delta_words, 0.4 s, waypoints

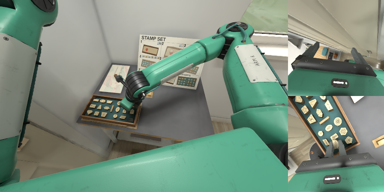R -83 457 282, -29 95 14, 51 3 86, 17. L -328 -231 41, -66 52 -54, 0 72 69, 110. Base. Head -12 52. Camera 536, 0 79 61, 100 0 0

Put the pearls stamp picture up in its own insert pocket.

R right 12 down 4 near 40 tipaway 1 ccw 21 close 6 L right 0 tipaway 0 B500500500
